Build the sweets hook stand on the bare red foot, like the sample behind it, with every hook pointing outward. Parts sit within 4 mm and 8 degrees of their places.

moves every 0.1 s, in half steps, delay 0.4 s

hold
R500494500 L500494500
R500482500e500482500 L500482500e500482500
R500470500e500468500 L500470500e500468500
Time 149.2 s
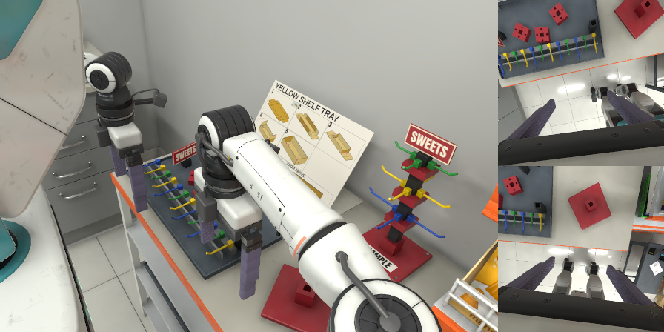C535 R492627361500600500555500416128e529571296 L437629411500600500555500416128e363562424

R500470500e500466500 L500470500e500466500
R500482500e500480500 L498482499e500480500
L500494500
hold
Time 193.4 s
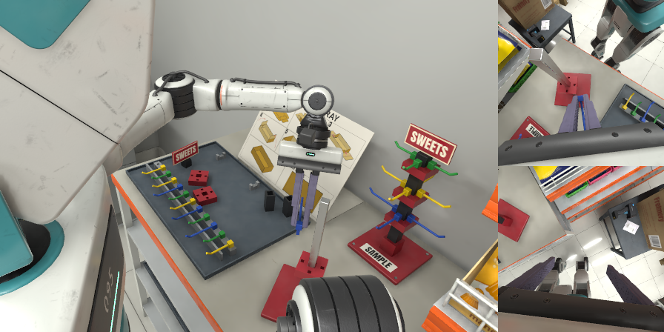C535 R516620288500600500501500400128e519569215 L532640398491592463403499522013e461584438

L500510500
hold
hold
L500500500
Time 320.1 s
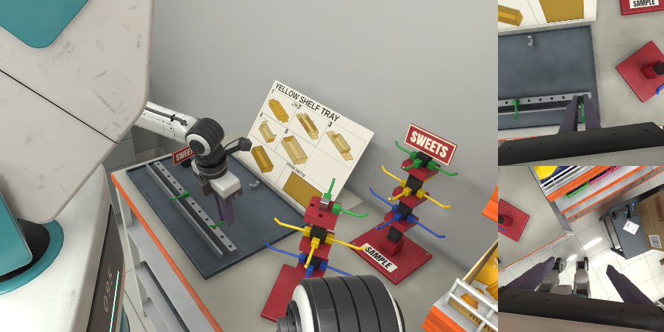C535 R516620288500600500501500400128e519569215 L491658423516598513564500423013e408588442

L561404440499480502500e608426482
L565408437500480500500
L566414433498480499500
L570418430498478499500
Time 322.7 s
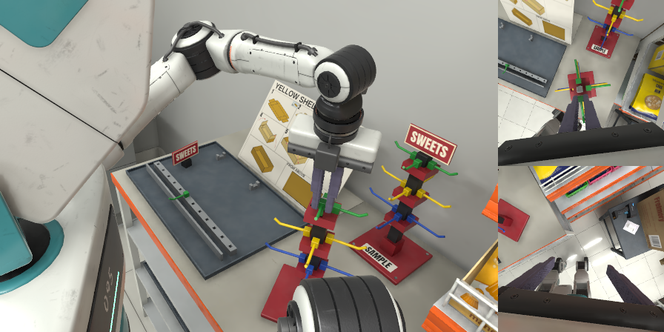C535 R516620288500600500501500400128e519569215 L534608380506598517592500462013e477553421

L499510502
L502510501500500500517
L502508501
L500504500
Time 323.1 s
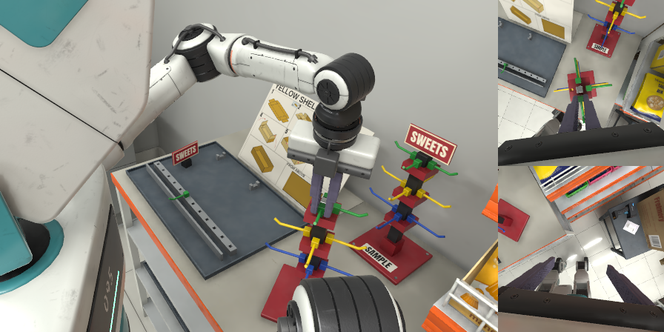C535 R516620288500600500501500400128e519569215 L534610380506598517592501462013e477554421

hold
hold
hold
hold
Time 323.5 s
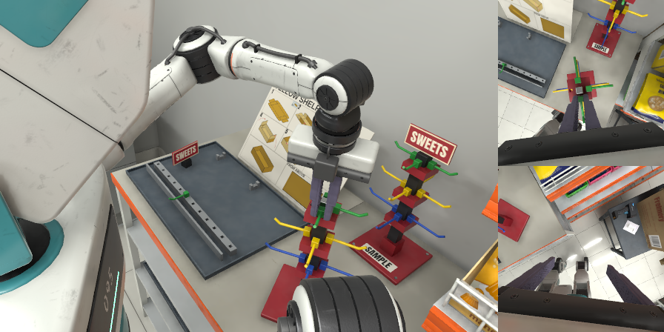C535 R516620288500600500501500400128e519569215 L535612380506598517592501462013e477555421

hold
L498484499
L494468499
L478472515501504498500
L459488539503508497500
L440510568505512498500e432514555
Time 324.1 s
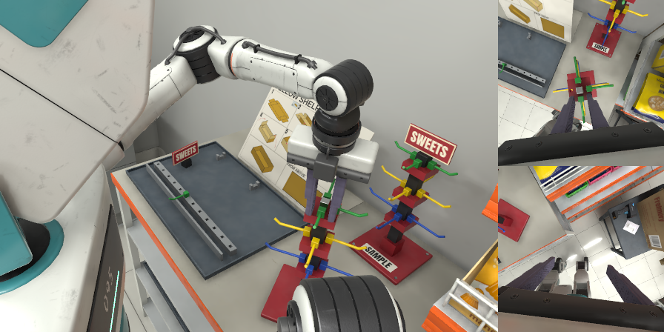C535 R516620288500600500501500400128e519569215 L534612380506598517592501462030e477555422

L427528586505514498500
L420536592505514498500
L418540593508516497500
L420542594508516497500
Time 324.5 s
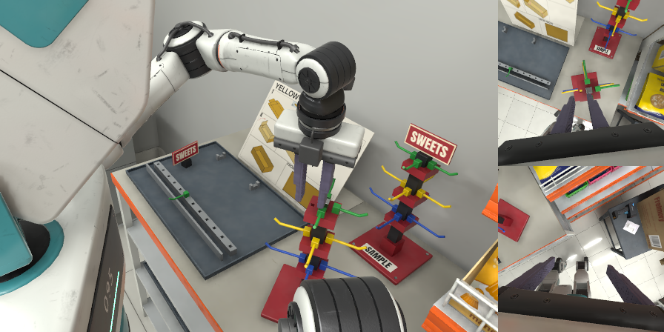C535 R516620288500600500501500400128e519569215 L528608386508598518591500458030e472554425

L420546594505516498500
L420552594505516498500
L421556590507514499500
L424560589507514499500
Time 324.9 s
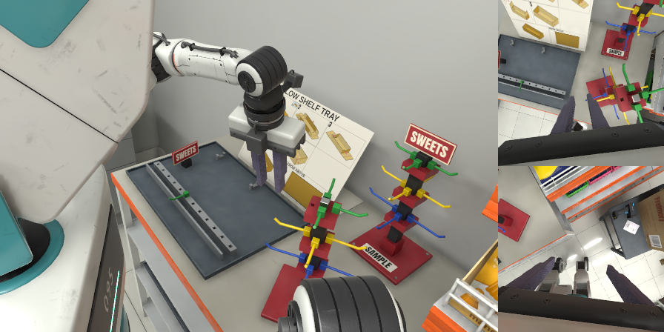C535 R516620288500600500501500400128e519569215 L511616406514597521585499447030e450564440

L425564587506514496500e363588464
L425568585506514496500e368586447
L429570582506514496500e377572433
L429574582505514498500e393556425
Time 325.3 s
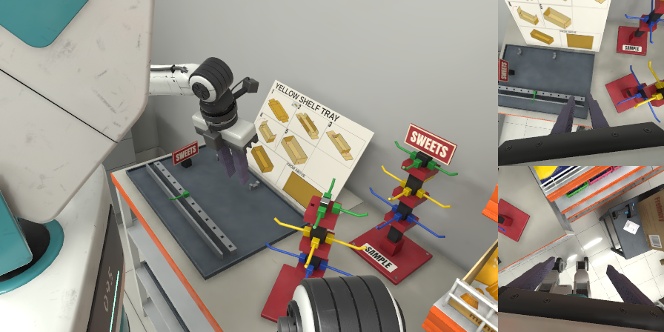C535 R516620288500600500501500400128e519569215 L493627425519595523578500437030e421582444

L427576582505514498500
L430576581506514496500
L431576579506512496500e438524431
L437574573504512495500e457522444
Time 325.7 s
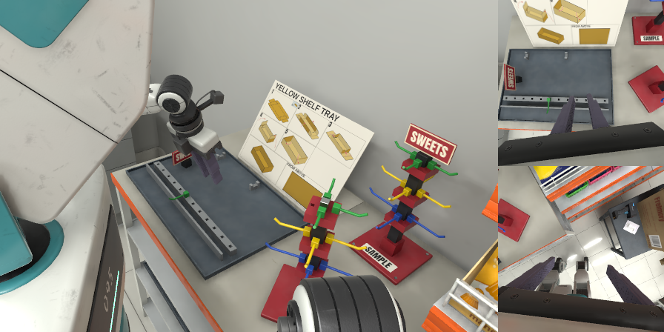C535 R516620288500600500501500400128e519569215 L477642444525594524571499429030e392600433

L446572564503512497500e469504462
L464558541503508497500e481484483
L482542521e489470500
L495522507e495472507
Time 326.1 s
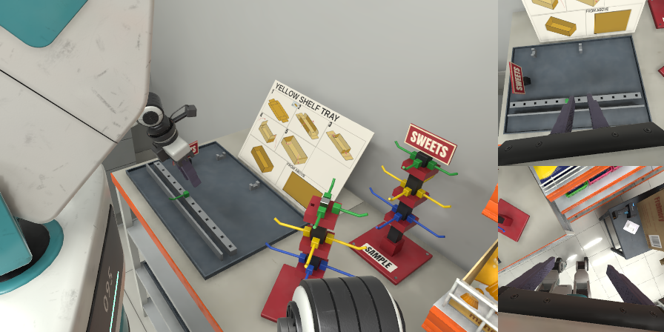C535 R516620288500600500501500400128e519569215 L462659461530592524563500422030e374607417

L499508502e498482505
L500502500e497492501
hold
hold
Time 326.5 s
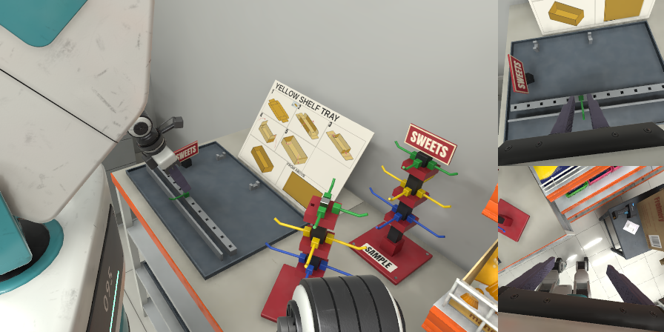C535 R516620288500600500501500400128e519569215 L455671469533591524559500419030e370605412

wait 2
L502514501e503488508
L504528502e506476516
L502532501
L500528500500500500470
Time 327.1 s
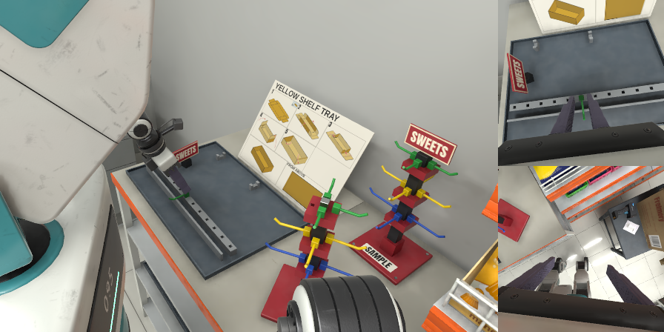C535 R516620288500600500501500400128e519569215 L455671469533591524559500420030e369602413

L500520500
hold
L501502498
hold
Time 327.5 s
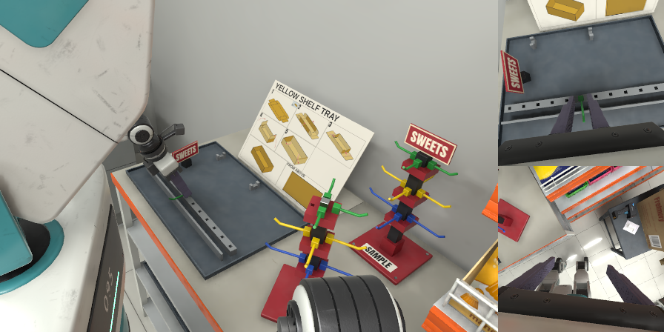C535 R516620288500600500501500400128e519569215 L456676469533591524559500420030e370599415

L500500500
hold
hold
L500484500
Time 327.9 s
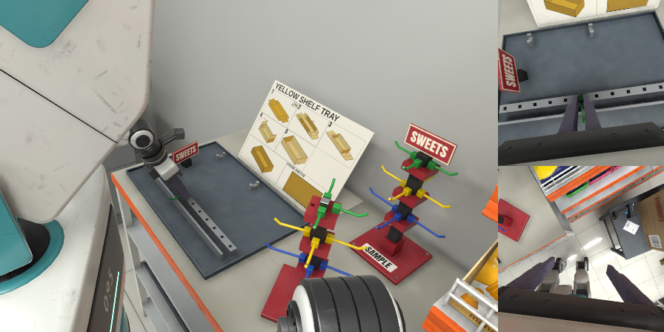C535 R516620288500600500501500400128e519569215 L456679469533591524559500420013e370600415

L503464499
L512444488500504500500e496490498
L527432473500510500500e497490501
L548426449500518500500e509482515
L565428430499526502500e520482529
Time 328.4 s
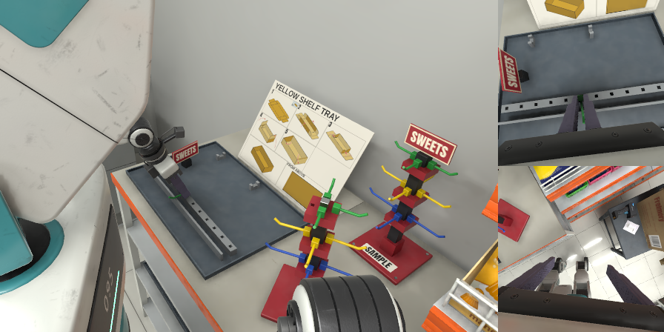C535 R516620288500600500501500400128e519569215 L456676469533591524559500420013e370599415

L575430419499530502500e531486538
L577430418499530502500e540490544
L577430418498530499500e549490548
L577432418498530499500e560486553
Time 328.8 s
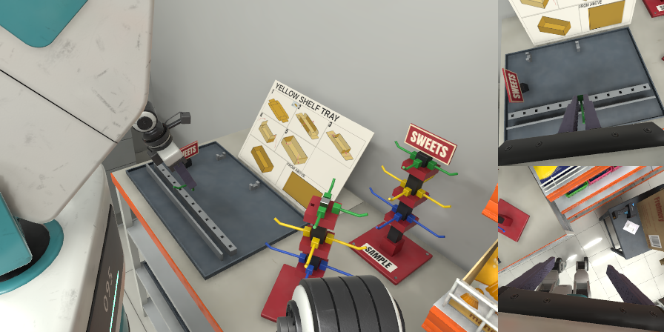C535 R516620288500600500501500400128e519569215 L463661461535591521551500414013e370596416

L578432416497532501500e577484558
L578430416499532502500e590480559
L577432418500530500500e597478553
L576432417498530499500
